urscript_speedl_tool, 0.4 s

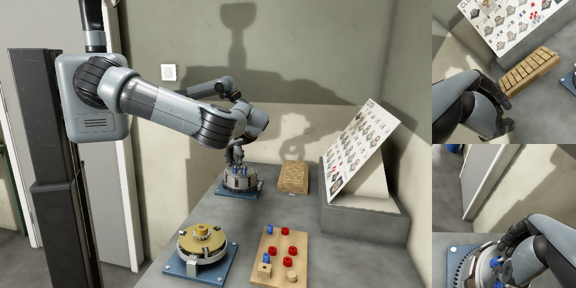R 69 412 1046, -1 100 0, -53 -1 85, 24, tips 16 27 124, 25 67 125, 6 68 125, -13 41 66. L 139 320 1284, 0 100 1, -95 0 30, 13, tips 17 -32 124, 25 -62 124, 6 -61 124, -13 -40 66. Base. Camera 524, 0 30 95, 100 1 0

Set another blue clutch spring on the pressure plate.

speedl(in_tool([0.023, -0.071, -0.089, 0.00, 0.00, 0.20]), a=5) # right
rq_move(176) # right
set_thumb([0.002, -0.007, 0.000]) # right
set_index([-0.001, 0.006, 0.000]) # right
set_middle([0.000, 0.007, 0.000]) # right
set_ring([0.000, 0.000, 0.000]) # right
speedl(in_tool([0.000, 0.000, 0.000, 0.00, 0.00, 0.00]), a=5) # left
rq_move(221) # left
set_thumb([0.000, 0.000, 0.000]) # left
set_index([0.000, 0.000, 0.000]) # left
set_middle([0.000, 0.000, 0.000]) # left
set_ring([0.000, 0.000, 0.000]) # left
set_base([0.000, 0.000, 0.000])
